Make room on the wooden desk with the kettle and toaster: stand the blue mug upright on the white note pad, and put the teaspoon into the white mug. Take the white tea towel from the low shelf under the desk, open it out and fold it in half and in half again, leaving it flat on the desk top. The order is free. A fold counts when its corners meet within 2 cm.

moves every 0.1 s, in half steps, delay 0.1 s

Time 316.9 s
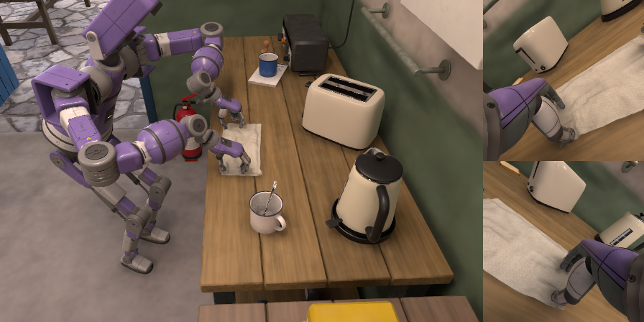C542 R489706473508600500600492503052t515509624i521576625m504576625r487577622e402657423 L488706533508600500400508498033t515488624i515425626m506457574r490460566e466646607

R506506500i500504500m500504500r500504500 L506504500t501508500i500495500
R506506498t501494500i500506500m500505500r500505500 L506506500i500496500
R504506498t501496501i500504500 L506504500t501506500i500495500
R504504500t501496501i500505500m500505500r500505500 L506504502i500495500
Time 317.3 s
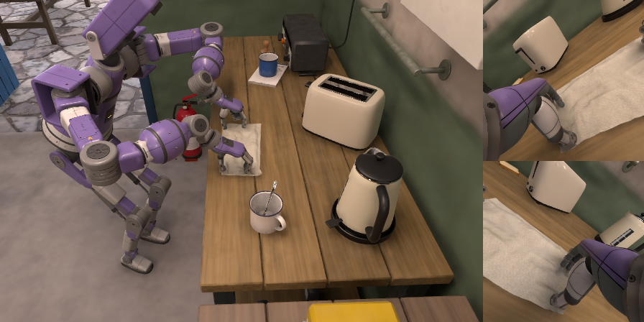C542 R490706473508600500600492503062t515504624i521581625m504581626r487581622e403657424 L489706533508600500400508498040t515494624i515420626m506457574r490460566e466646607

R506506500t501498501 L506504502t501505500i500495500
R506506498t501496500i500505500m500505500r500505500 L506504500t501505499i500495500
R506506498t502498500 L506504500i500496500
R506506498t502497500i500505500m500505500r500505500 L508504501t500505499i500495500
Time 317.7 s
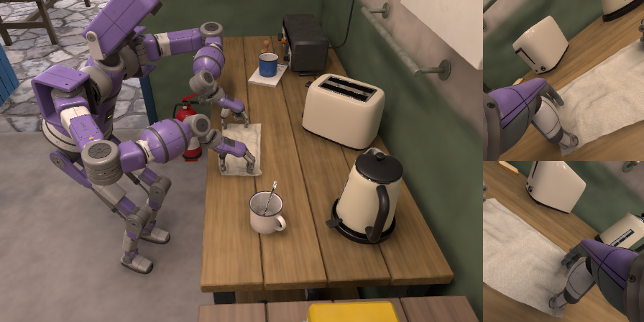C542 R491706473508600500600492503072t515500624i521587626m504587626r487587622e404657424 L490706533508600500400508498049t516499623i515414626m506457574r490460566e466646607

R506504500t501499500 L508504501t500504500
R506504500t501501500 L506504500t500502501
Rt501503500 Lt500499501
Rt501504500 L502504500t500497501
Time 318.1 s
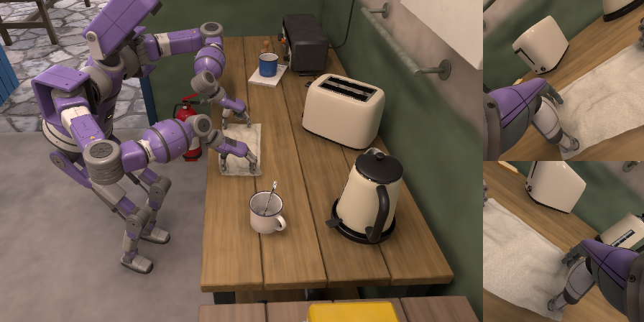C542 R492706473508600500600492503076t516499624i521590626m504590626r487590622e405657425 L491706533508600500400508498054t515502624i515410626m506457574r490460566e466647608

Rt500505500 Lt500496501
Rt500505500 Lt500495501
Rt500505501 L502500500500500500500t500494501
Rt500505501 L502494500500500504500t500494500
L502490500500498506500t500495500
